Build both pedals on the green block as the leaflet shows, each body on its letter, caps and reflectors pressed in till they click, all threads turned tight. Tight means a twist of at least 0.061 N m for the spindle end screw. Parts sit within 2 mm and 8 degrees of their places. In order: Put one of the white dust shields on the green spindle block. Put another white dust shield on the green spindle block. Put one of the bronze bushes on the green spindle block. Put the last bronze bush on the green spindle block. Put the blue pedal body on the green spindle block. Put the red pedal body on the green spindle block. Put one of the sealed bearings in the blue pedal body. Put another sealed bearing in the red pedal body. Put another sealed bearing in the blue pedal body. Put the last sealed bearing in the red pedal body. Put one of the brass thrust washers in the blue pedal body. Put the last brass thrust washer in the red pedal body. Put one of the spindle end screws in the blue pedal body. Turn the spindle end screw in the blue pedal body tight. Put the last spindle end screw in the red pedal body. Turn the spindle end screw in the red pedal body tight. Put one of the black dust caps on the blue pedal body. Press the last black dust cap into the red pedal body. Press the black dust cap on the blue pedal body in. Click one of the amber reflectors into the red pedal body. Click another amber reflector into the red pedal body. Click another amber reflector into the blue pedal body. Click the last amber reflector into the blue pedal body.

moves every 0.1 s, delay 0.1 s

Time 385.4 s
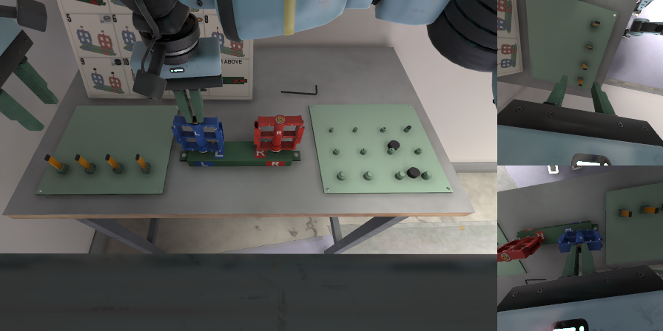C560 R476581321500600499400500500007e550520301 L419571315499600500500500400045e365529262 E500560

R500500500500495500500
hold
hold
hold
hold
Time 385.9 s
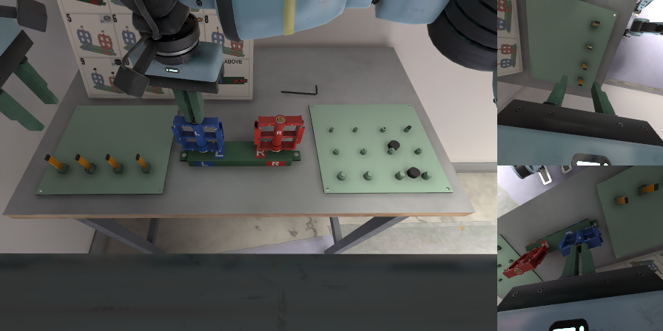C560 R476581321501600499401501517007e550520301 L419571315499600500500500400045e365530262 E500560

R500500501500523500500
R500500501500545499500e498490497
R500500500500554499500
R499500500501554499500
R499500500501554499500
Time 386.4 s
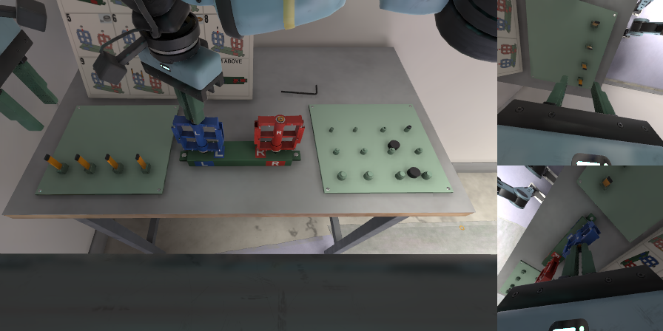C560 R476581321501600498423502564007e550517300 L419571315499600500500500400045e365529262 E500560

R499500500500551500500
R500500501500532500500
R500500501500512500500
hold
hold
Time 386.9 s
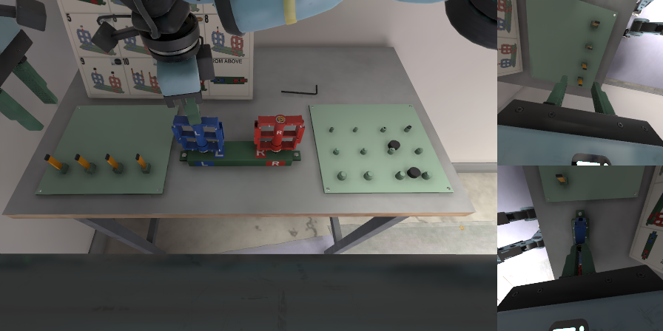C560 R476581321501600498482502598007e549514299 L419571315499600500500500400045e365529262 E500560

R500500501500511500500
R500500501500523500500
R500500501501528499500
R500500501501526499500
R500500501500516500500e499494498
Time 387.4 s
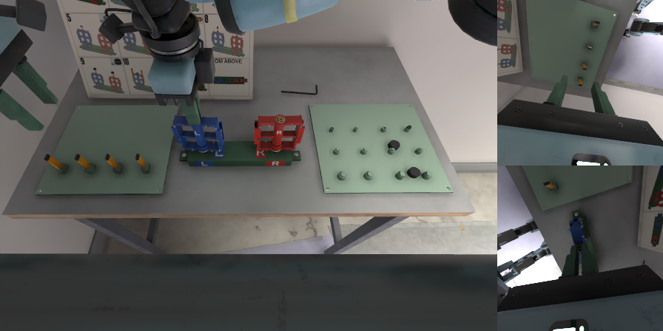C560 R476581321501600499509501600007e549513299 L419571315499600500500500400045e365529262 E500560

R500500500500506500500
hold
hold
R500500500500511500500
R500500500500523500500
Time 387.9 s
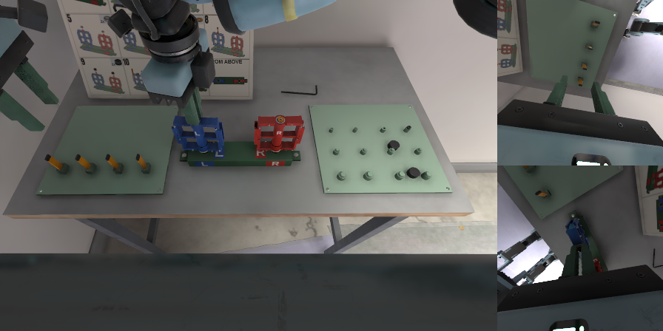C560 R476581321501600499524501597007e548512298 L419571315499600500500500400045e365530262 E500560

R500500500500528500500
R500500500500526499500
R500500500500516499500
hold
hold
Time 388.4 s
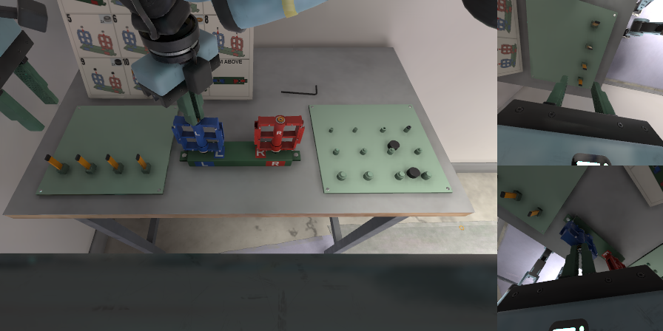C560 R476581321501600498561501580007e548510297 L419571315499600500500500400045e365530262 E500560

R500500500500478501510
R500500500500456501507
R500500500500448501500e503508503
R500500501500447501500
R500499500500447501500
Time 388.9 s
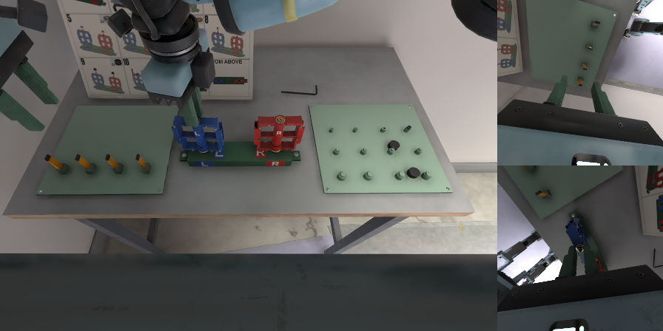C560 R476581321500600499514501599014e549512298 L419571315499600500500500400045e365530262 E500560

R500500500500455501486
R500501500500493500500
R500501501500535499500e497492497
R500501501500555499500
R500501501500559499500
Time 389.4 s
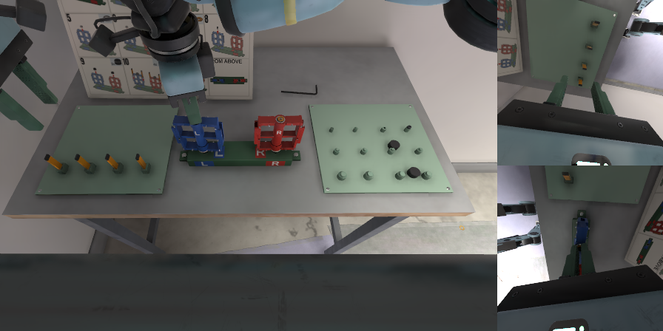C560 R476581321500600499482501598006e549514299 L419571315499600500500500400045e365529262 E500560

R500500500500490500500
hold
hold
hold
hold
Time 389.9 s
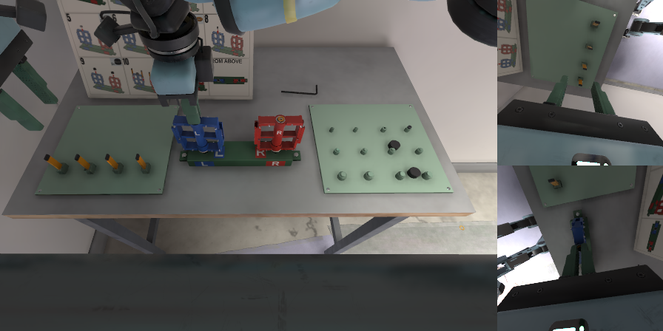C560 R476580321500600499495501600006e549514299 L419571315499600500500500400045e365529262 E500560

R500500500500523500500e498494498
R500500500500545499500
R500500500500554499500
R500500500500555499500
R500500500500554499500e495487494
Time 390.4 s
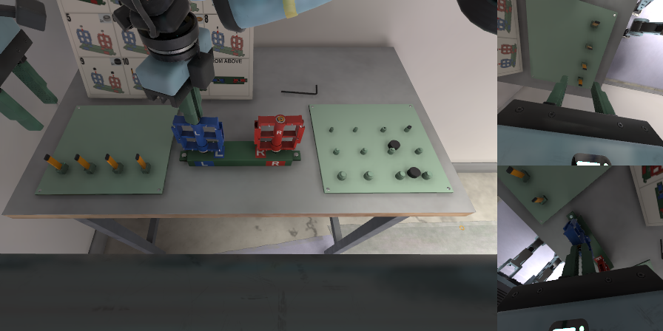C560 R476580321500600499546501589007e548511298 L419571315499600500500500400045e365529262 E500560

R500500500500550499500
R500500500500532499500
R500500500500512500500
hold
hold
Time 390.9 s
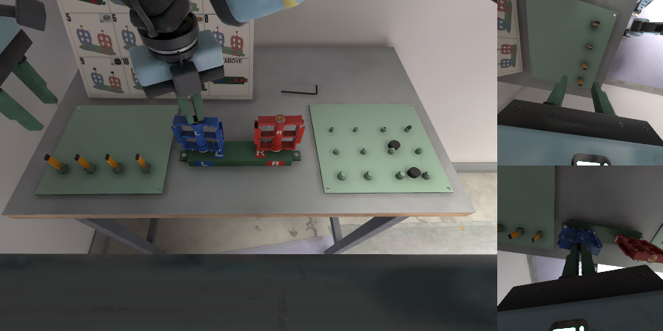C560 R476580321501600499592500539006e546506296 L419571315499600500500500400045e365529262 E500560

R500500500500500500512
hold
hold
hold
R500500500500497500500
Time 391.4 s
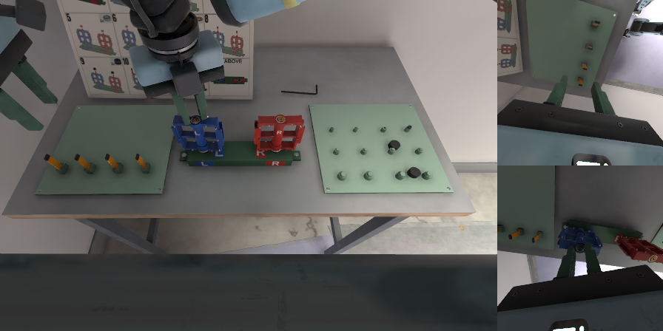C560 R476580321501600499592500539018e546506296 L419571315499600500500500400045e365529262 E500560

R500498500500479500500
R500496500500460501500
R500494500500452501500
R500495500500451501500
R500495500500450501500e503504502
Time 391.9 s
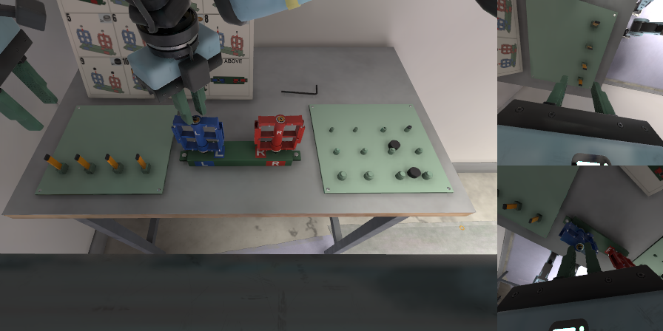C560 R476579321500600499563501578018e548509297 L419571315499600500500500400045e365529262 E500560

R500495500500450501500
R500494500500450501500
R500495500500450500500
R500494501500451500500
R500495500500454501500
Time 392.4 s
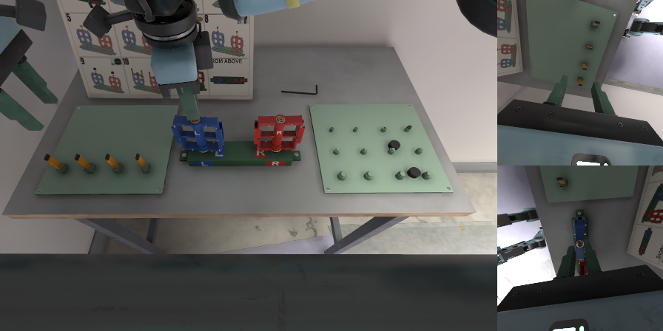C560 R476576321501600499475501597018e549512299 L419571315499600500500500400045e365529262 E500560

R500497500500471501500
R500499500500489500500
hold
hold
R500503499
